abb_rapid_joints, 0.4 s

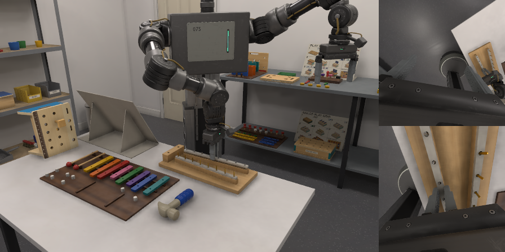R joints 76 2 -115 102 -67 -19 -40, 379 -38 60, 0 0 -100, 75 -66 0, 13. L joints 129 38 -130 97 -72 28 143, 536 354 401, 0 0 -100, 0 -100 0, 110. Torso joints 816. Base. Camera 1507 -284 643, -93 12 -36, 14 99 -3
T_ROB_R: MoveAbsJ [75.9,2.3,-115.0,101.5,-67.4,-18.8,-40.4], vmax, fine, tool0;
T_ROB_R: g_MoveTo 12.8;
T_ROB_L: MoveAbsJ [129.4,37.5,-130.3,97.2,-72.4,28.3,143.1], vmax, fine, tool0;
T_ROB_L: g_MoveTo 110.0;
Set_torso [815.6];
Set_base [0.0,0.0,0.0];

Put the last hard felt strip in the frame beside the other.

T_ROB_R: MoveAbsJ [75.1,2.2,-115.4,100.4,-66.7,-19.3,-41.4], vmax, fine, tool0;
T_ROB_R: g_MoveTo 0.0;
